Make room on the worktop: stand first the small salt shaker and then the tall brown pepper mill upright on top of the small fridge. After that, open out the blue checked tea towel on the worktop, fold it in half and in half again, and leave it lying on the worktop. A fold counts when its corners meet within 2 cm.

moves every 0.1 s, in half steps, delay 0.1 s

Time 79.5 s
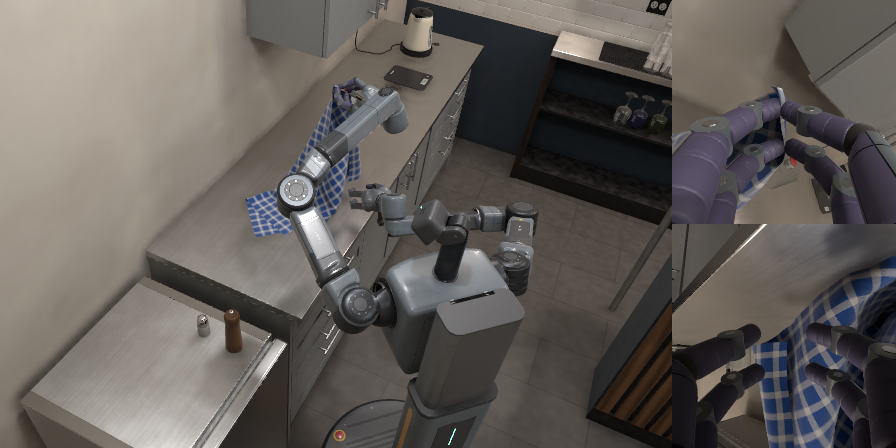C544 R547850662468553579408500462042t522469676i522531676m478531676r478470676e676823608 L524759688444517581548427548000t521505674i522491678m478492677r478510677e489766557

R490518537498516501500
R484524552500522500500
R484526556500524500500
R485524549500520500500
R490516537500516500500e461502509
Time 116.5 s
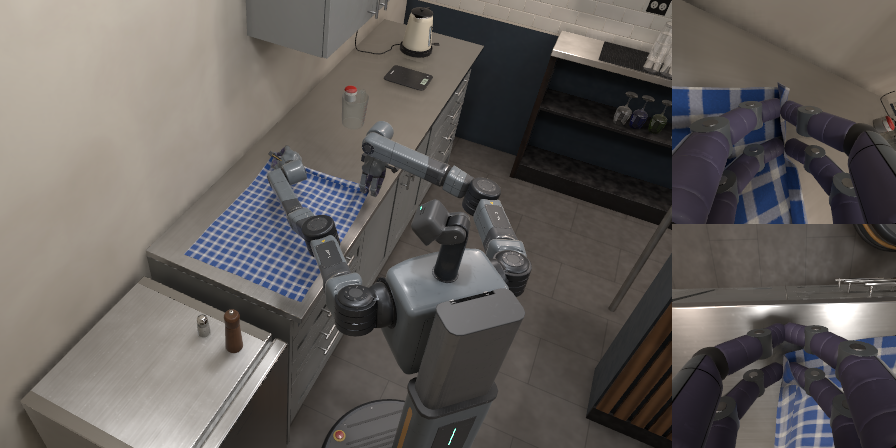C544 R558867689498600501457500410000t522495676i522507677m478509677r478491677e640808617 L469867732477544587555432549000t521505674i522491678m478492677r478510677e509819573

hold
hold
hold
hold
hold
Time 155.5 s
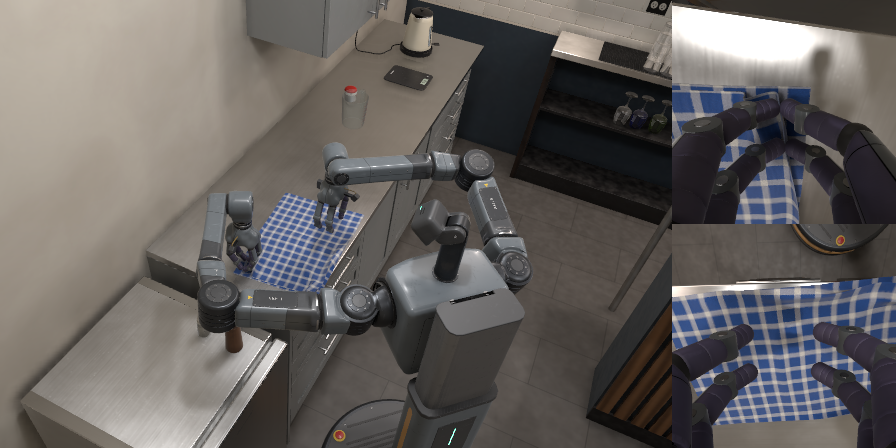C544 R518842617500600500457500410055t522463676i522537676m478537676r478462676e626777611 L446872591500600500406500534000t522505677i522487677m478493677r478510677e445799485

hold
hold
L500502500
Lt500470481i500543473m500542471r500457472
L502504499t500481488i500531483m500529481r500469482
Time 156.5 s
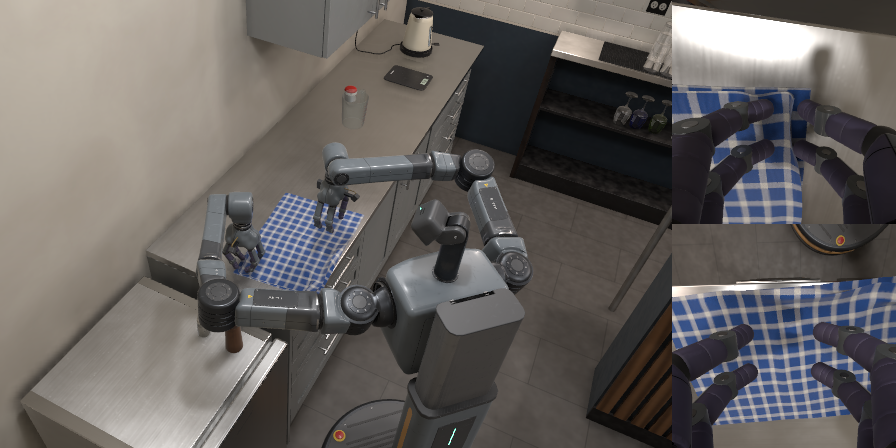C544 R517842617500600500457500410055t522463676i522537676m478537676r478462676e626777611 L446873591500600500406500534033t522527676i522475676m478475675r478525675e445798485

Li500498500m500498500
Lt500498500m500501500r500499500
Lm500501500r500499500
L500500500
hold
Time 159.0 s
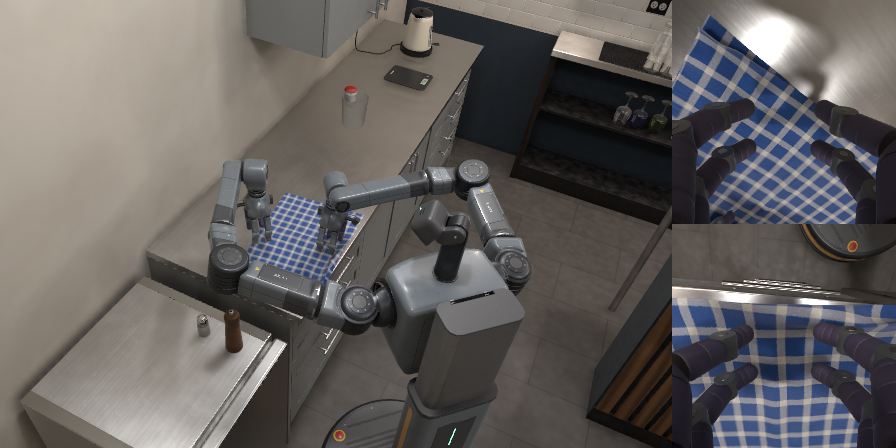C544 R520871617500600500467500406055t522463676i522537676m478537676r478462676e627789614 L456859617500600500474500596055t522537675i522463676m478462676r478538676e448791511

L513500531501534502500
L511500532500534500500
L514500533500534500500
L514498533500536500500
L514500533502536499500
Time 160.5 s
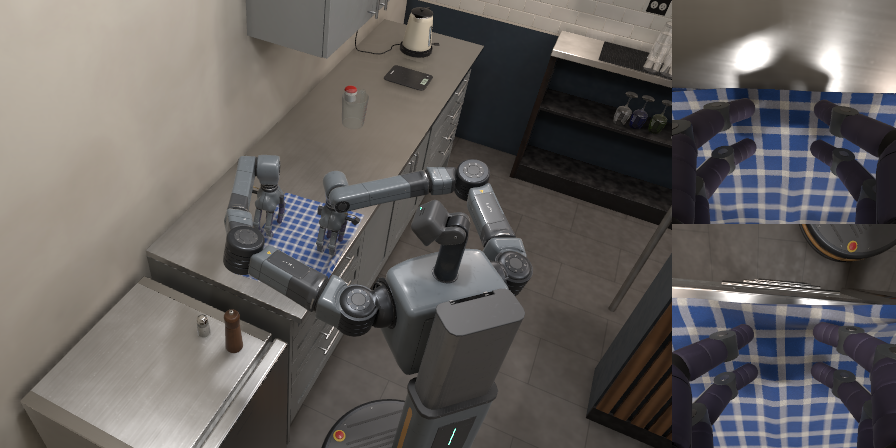C544 R520870617500600500467500406055t522463676i522537676m478537676r478462676e627788614 L464870637500600500533500595055t522537675i522463676m478462676r478538676e455795531

R485516512503498501500 L498516501
R488520508 L498520501
R495518504 L500518500
R498512501 L502510499e501498504
Le501496504
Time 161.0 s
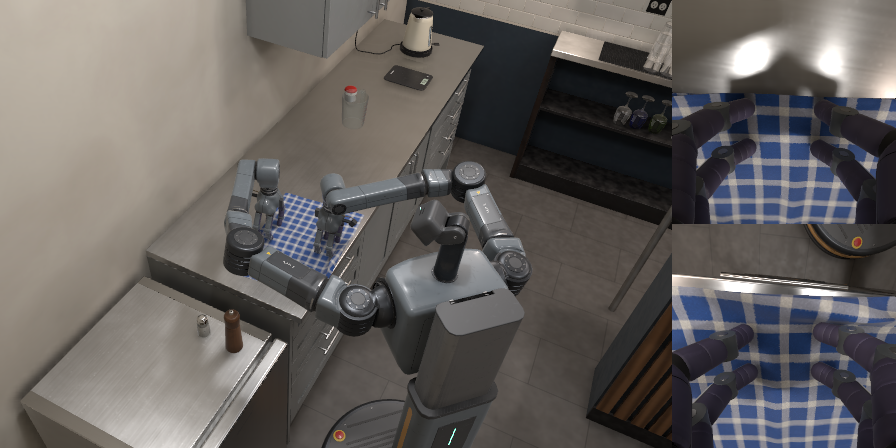C544 R517875619500600501468501405055t522463676i522537676m478537676r478462676e625791614 L464875637500600500532500595055t522537675i522463676m478462676r478538676e456796532

hold
hold
R500500500
Rm500501500
Rt500505500i500495500m500495500r500506500 Lt500496500i500504500m500504500r500495500
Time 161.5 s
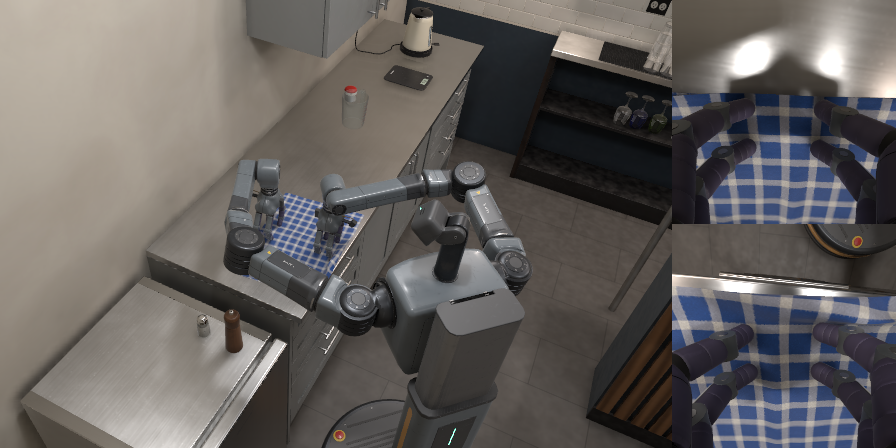C544 R518875619500600501468501405055t522463676i522537676m478537676r478462676e625791614 L464875637500600500532500595055t522537675i522463676m478462676r478538676e456796532

hold
Rt500505500i500495500 Lt500496500i500504500m500504500
Rt500505500i500495500m500495500r500506500 Lt500496500i500504500m500504500r500496500
Rt500504500i500495500m500495500r500506500 Lt500496500i500504500m500504500r500496500
Rt500504500i500495500r500506500 Lt500496500i500504500m500504500r500496500
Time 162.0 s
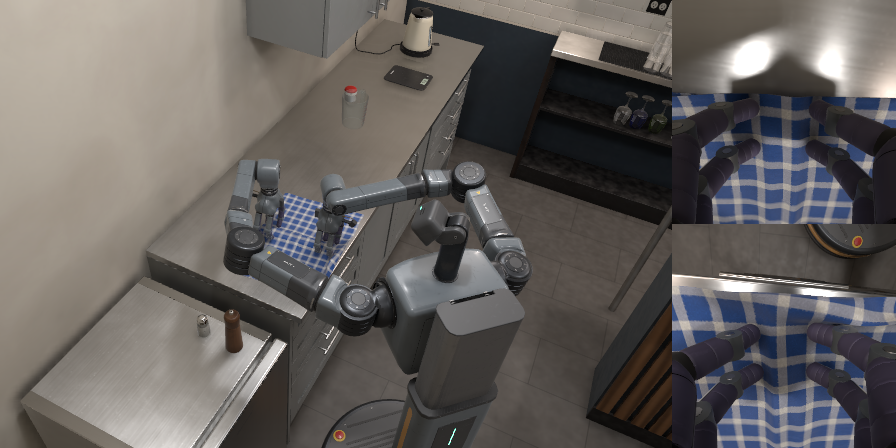C544 R517875619500600501468501405040t522471676i522530676m478531676r478471676e625791614 L464875637500600500532500595044t522531675i522468676m478468675r478531676e456796532

Rt500504500i500495500m500495500r500506500 Lt500496500i500504500m500504500r500496500
Rt500504500i500495500m500495500r500506500 Lt500496500i500504500m500504500r500496500
Rt500504500i500495500r500506500 Lt500496500i500504500m500504500r500496500
Rt500504500i500495500m500495500r500506499 Lt500496500i500504500m500504500r500496500
Rt500504500i500495500m500495500r500506499 Lt500496500i500504500m500504500r500496500
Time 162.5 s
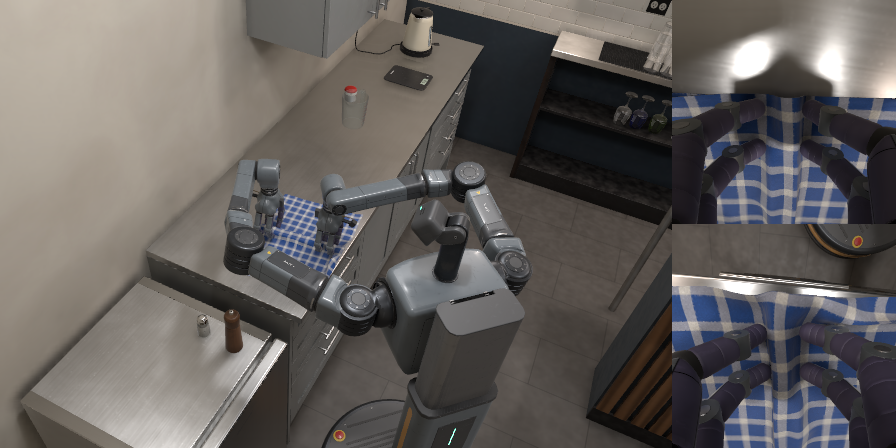C544 R517875619500600501468501405027t522477676i522523676m478524676r478478676e625791614 L464875637500600500532500595032t522525675i522474675m478474675r478525676e456796532

Rt500504500i500495500r500506500 Lt500496500i500504500m500504500r500496500
Rt500504500i500495500m500495500r500505500 Lt500496500i500504500m500504500r500496500
Rt500504500i500495500m500495500r500505500 Lt500496500i500504500m500504500r500496500
Rt500504500i500495500m500495500r500506500 Lt500496500i500504500m500504500r500496500
Rt500504500i500495500m500495500r500505500 Lt500496500i500504500m500504500r500496500
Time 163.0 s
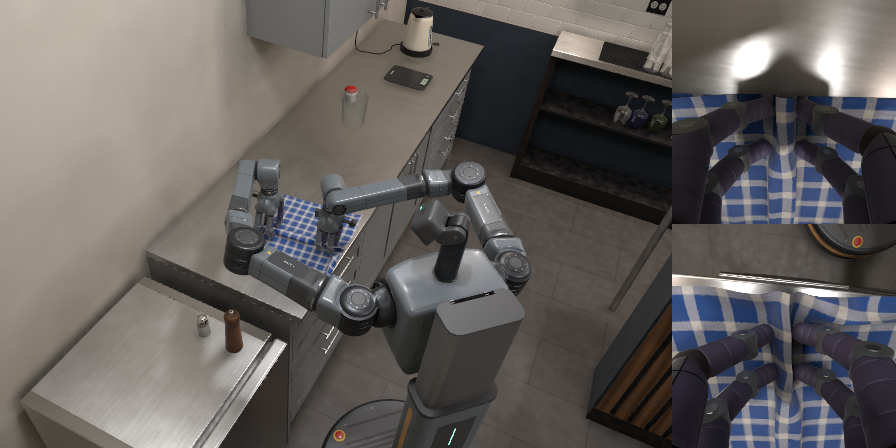C544 R517875619500600501468501405013t522483676i522516676m478518676r478486676e625791614 L464875637500600500532500595020t522518676i522479675m478479676r478520676e456796532

Rt500504500i500494500m500495500r500505500 Lt500496500i500504500m500504500r500496500
Rt500504500i500494500m500495500r500506500 Lt500496500i500504500m500504500r500496500
Rt500504501i500494500m500495500r500506500 Lt500496500i500504500m500504500r500496500
Rt500505500i500494499m500494499r500507499 Lt500496500i500504500m500504500r500496500
Rt500506500i500493499m500493499r500508499 Lt500495500i500504500m500504500r500496500
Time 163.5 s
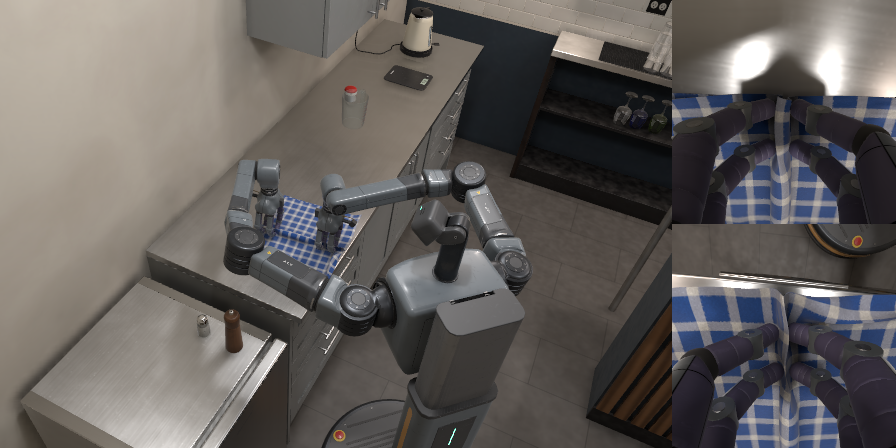C544 R517874619500600501468501405004t522488677i522511677m478514677r478491677e625791614 L464875637500600500532500595011t522514676i522483676m478485676r478514676e456796532

Rt500507499i500492499m500492499 Lt500495500i500505500m500504500r500496500
Rt500505499i500497499m500497499r500503499 Lt500495500i500505500m500504500r500496500
Rt500514494i500480491m500481492r500520491 Lt500494500i500505500m500505500r500496500
Rt500524487i500465480m500466481r500535479 Lt500493499i500506499m500505500r500495500
Rt500532481i500455470m500455472r500545469 Lt500497499i500502499m500506500r500495500
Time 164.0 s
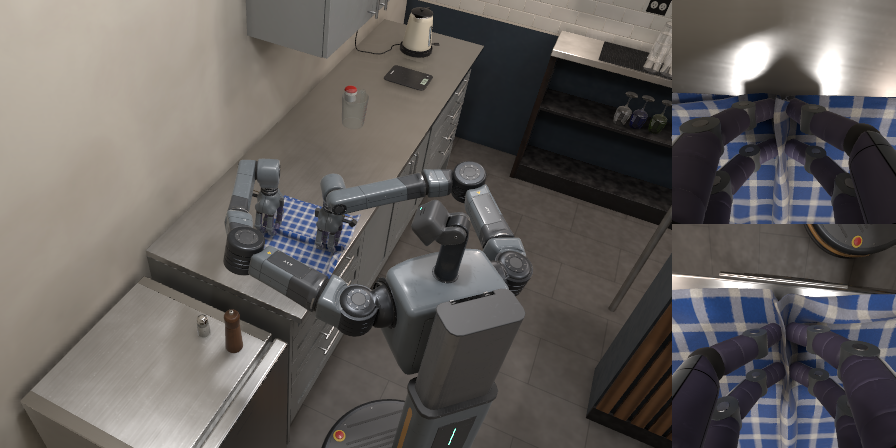C544 R517874619500600501468501405000t522491677i522510677m478513677r478493678e625791614 L464874637500600500532500595005t522509678i522486677m478489677r478510677e456796532

Lm500507499r500494499
Rm500456472r500544470 Lm500508499r500492499
Lt500491496i500511496m500511495r500489495
Lt500480490i500526488m500527486r500474486
Lt500471483i500539478m500540474r500461474
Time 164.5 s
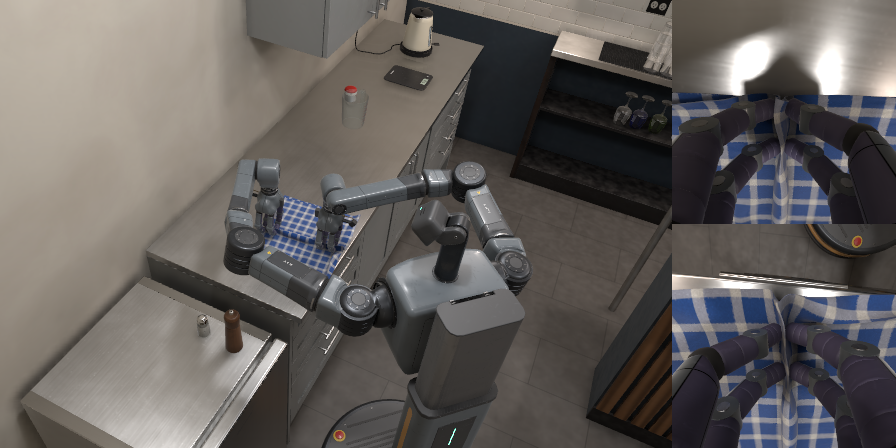C544 R517874619500600501468501405000t522491677i522510677m478513677r478493677e625791614 L464874637500600500532500595003t522508677i522487676m478489678r478509677e456796532

Lt500468481i500541475m500543471r500457471
hold
Lt500469482
hold
hold
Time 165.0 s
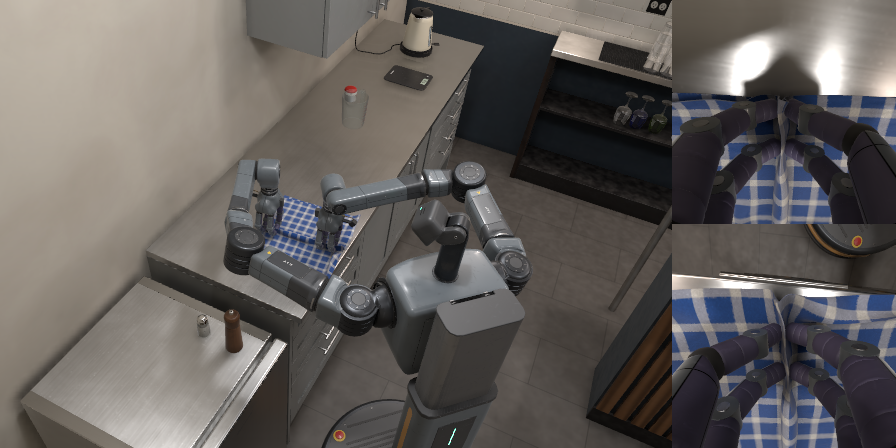C544 R517874619500600501468500405000t522491677i522510677m478513677r478493677e625791614 L464874637500600500532500595001t522508676i522487676m478490677r478509677e456796532

R501480502 L500478500
R501454502e503476497 L499452503
R500426500499502498500e500464494 L499424503
R500408500e504462492 L500408500
R499400503e501462491 L499400504500502500500
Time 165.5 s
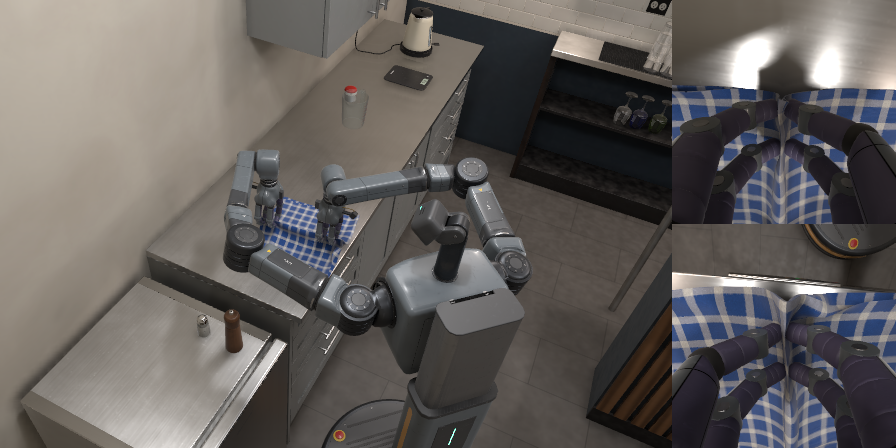C544 R517860619500600500467500406000t522491677i522510677m478513677r478493677e625784613 L463860637500600500532500595001t522507676i522487676m478490677r478509677e456791531

R497402510e497464491 L497402510
R494404515e492464488 L494402515
R492406520e487468487 L492404520
R488408527e480470486 L488408527
R485414537e471472483 L485414537
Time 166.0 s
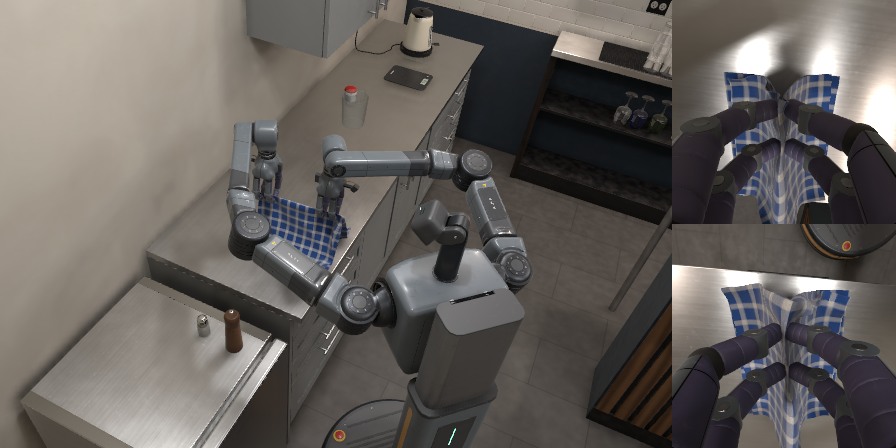C544 R515833624500600500467500406000t522491677i522510677m478513677r478493677e623775610 L461833642500600500533500594001t522507676i522487676m478490677r478509677e461782536

R480432547e464484483 L480432547
R477448557e456490483 L477450557
R477464555e456494481 L477462557
R480472545500500500500e460496482 L480472547
R487480530 L487482530
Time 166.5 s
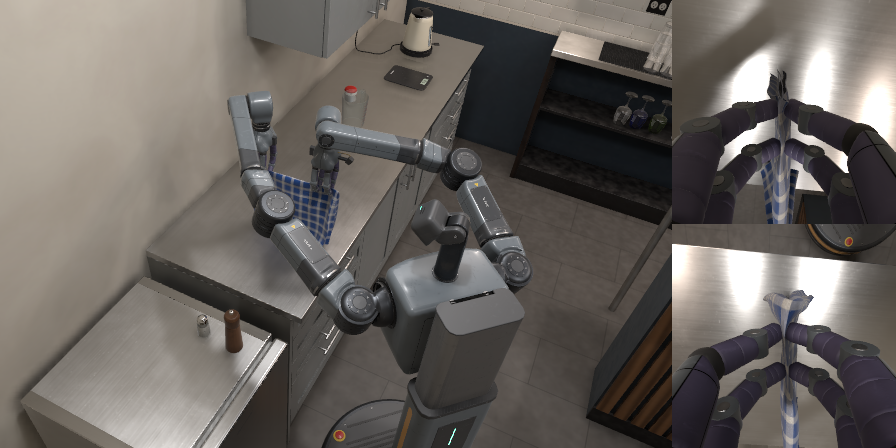C544 R510820637501600499467499406000t522491677i522510677m478513677r478493677e611772605 L456819655501600500533500594001t522507676i522487676m478490677r478509677e479778555

R496490512 L496490512
L498498501
hold
L498500501
hold
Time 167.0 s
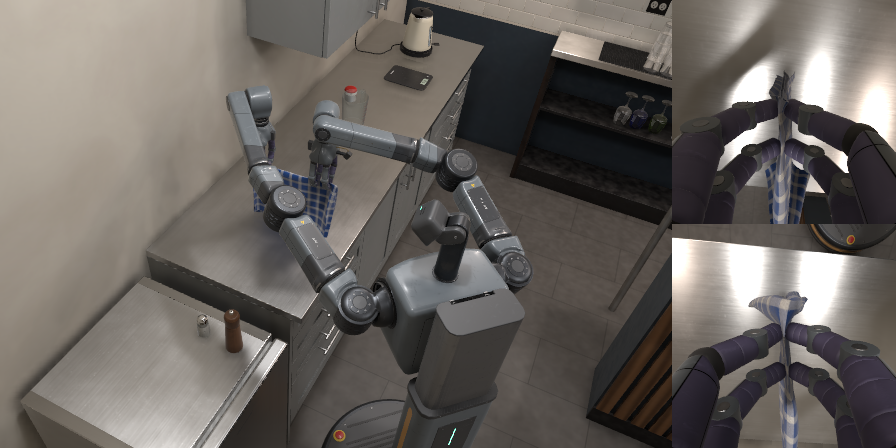C544 R509819639501600500467500406000t522491677i522510677m478513677r478493677e610772604 L455818657500600500533500594001t522507676i522487676m478490677r478509677e482778557

hold
hold
hold
hold
hold
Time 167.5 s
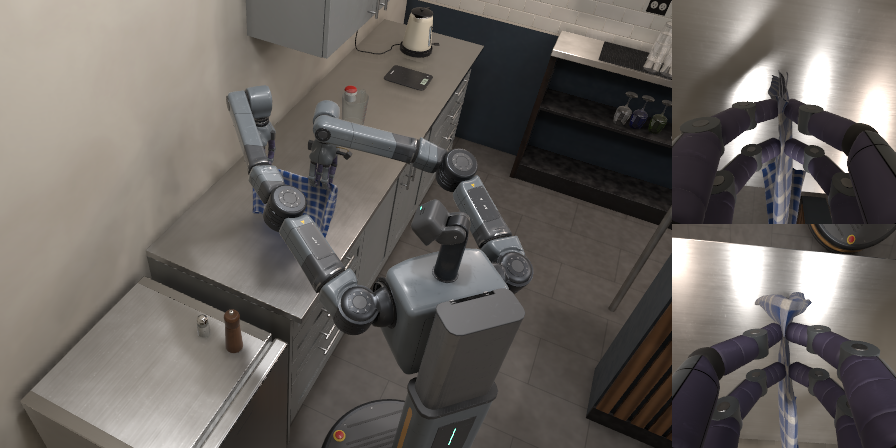C544 R509819639500600500467500406000t522491677i522510677m478513677r478493677e610772604 L455818657500600500533500594001t522507676i522487676m478490677r478509677e482778557

hold
hold
hold
hold
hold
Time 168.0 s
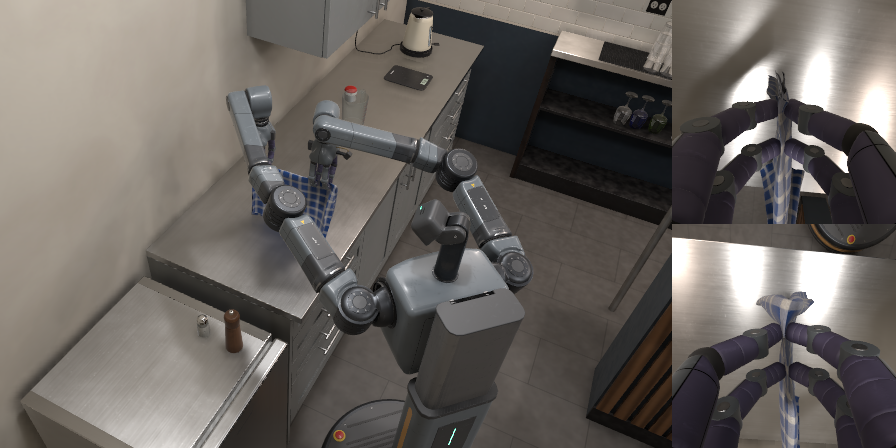C544 R509819639500600500467500406000t522491677i522510677m478513677r478493677e610772604 L455818657500600500533500594001t522507676i522487676m478490677r478509677e482778557

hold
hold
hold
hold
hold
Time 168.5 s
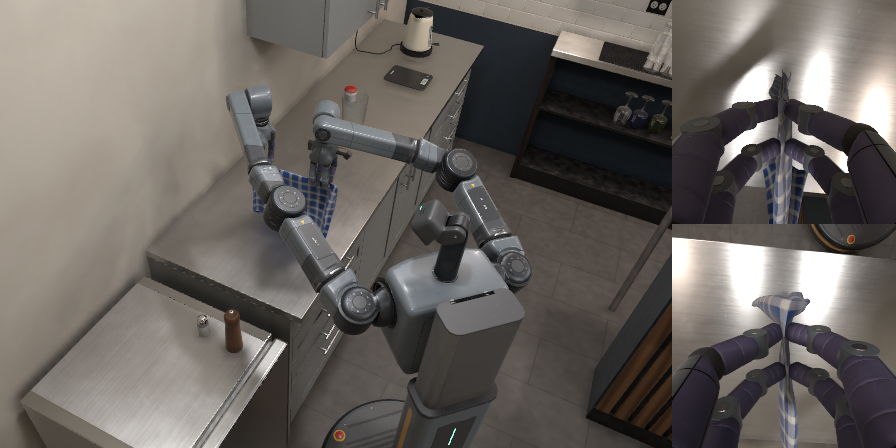C544 R509819639500600500467500406000t522491677i522510677m478513677r478493677e610772604 L455818657500600500533500594001t522507676i522487676m478490677r478509677e482778557

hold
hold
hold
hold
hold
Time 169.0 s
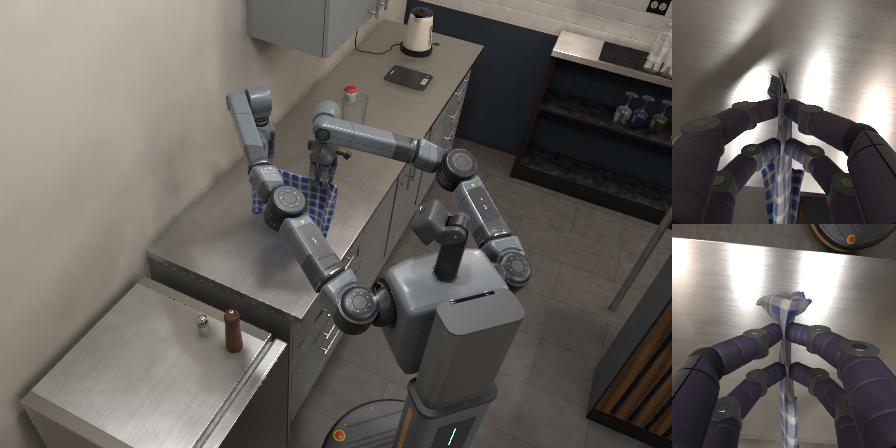C544 R509819639500600500467500406000t522491677i522510677m478513677r478493677e610772604 L455818657500600500533500594001t522507676i522487676m478490677r478509677e482778557

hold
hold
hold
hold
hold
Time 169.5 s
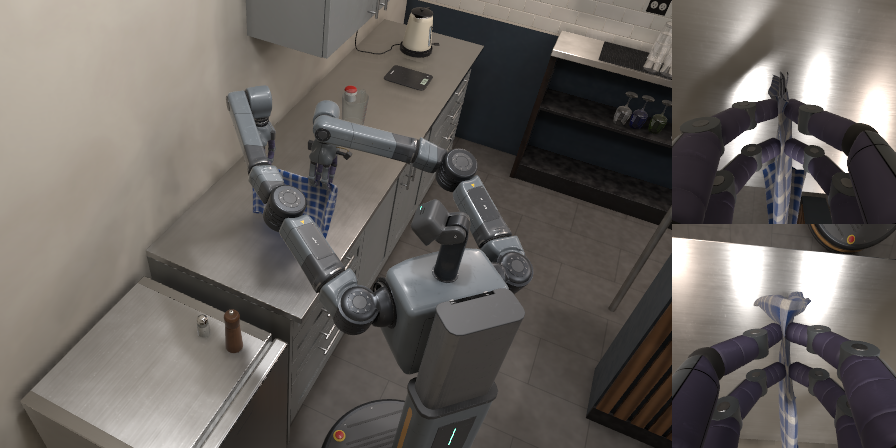C544 R509819639500600500467500406000t522491677i522510677m478513677r478493677e610772604 L455818657500600500533500594001t522507676i522487676m478490677r478509677e482778557

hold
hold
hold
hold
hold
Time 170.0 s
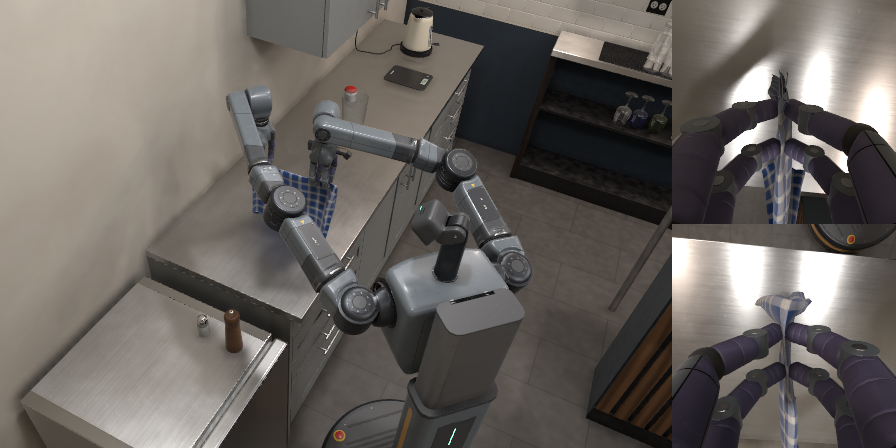C544 R509819639500600500467500406000t522491677i522510677m478513677r478493677e610772604 L455818657500600500533500594001t522507676i522487676m478490677r478509677e482778557

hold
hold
R495522487 L497524486500498500500
R490546472 L492548471
R480550448500498500500 L479550446500498500500
R472538425e500502500 L472540425
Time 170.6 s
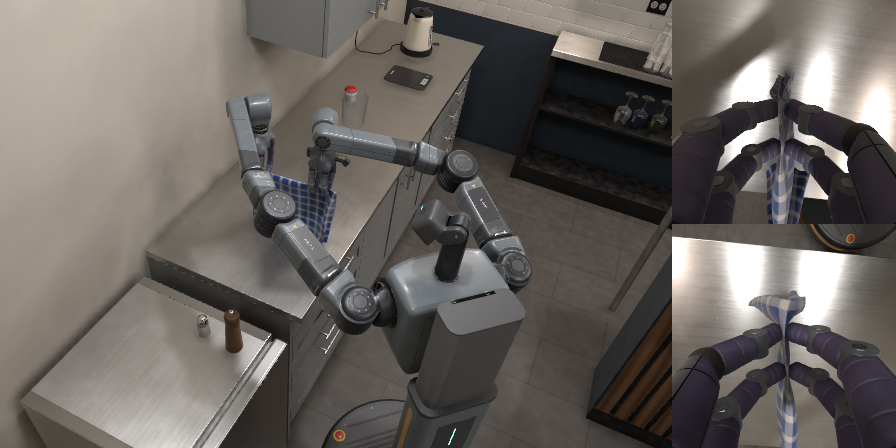C544 R507826633500600500468500405000t522491677i522510677m478513677r478493677e611775606 L453826651499600500532500595001t522507676i522487676m478490677r478509677e470780548

R471532409e494498496 L471534409
R471532402e485502494 L471532402499498498500
R470546407e484510495 L472544406
R472562419e484516497 L473562416499500498500
R474572424e482522498 L473574422
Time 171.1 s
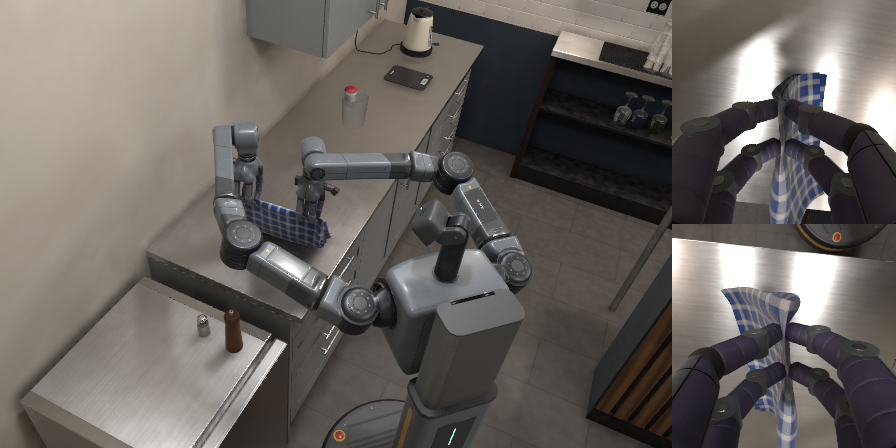C544 R498838608500600500468501405000t522491677i522510677m478513677r478493677e607776604 L445839626499600501531499595001t522507676i522487676m478490677r478509677e452785521

R474576424e477524495 L474576424
R476574424e472524493 L474574424
R475572422e469524490 L475572422
R476570426e468524488 L476570426
R476564430e470524487 L476566430
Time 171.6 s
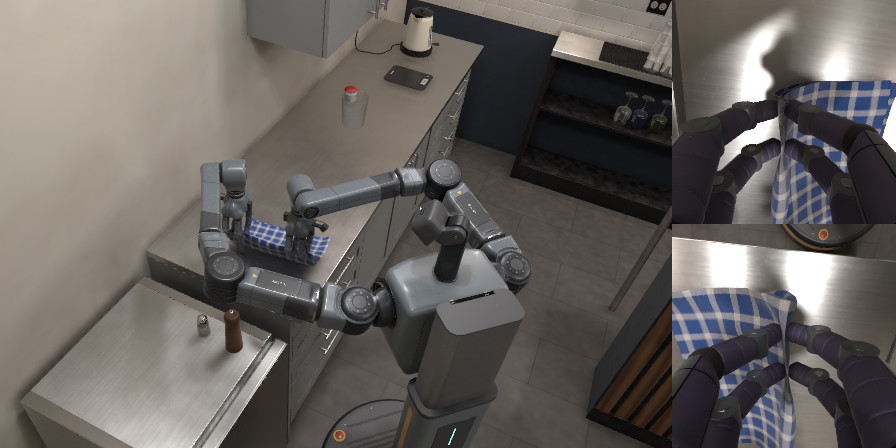C544 R491859587501600500468500405000t522491677i522510677m478513677r478493677e598783602 L438859605500600501531499595001t522507676i522487676m478490677r478509677e446794499

R478556436e469520485 L477556434
R479546439e471514483 L481546439
R483536445 L483536445
R486528452 L486528452
R490518472 L491516469
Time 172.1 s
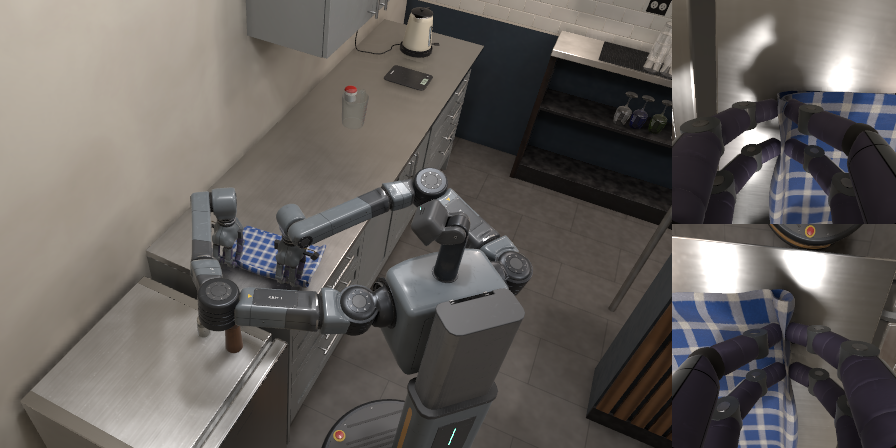C544 R486871571501600500468500405000t522491677i522510677m478513677r478493677e590787597 L433872589500600501532499595001t522507676i522487676m478490677r478509677e445799484

R496506489499500503500
Rt500531482
R503500503
R503500501 L500500500
hold
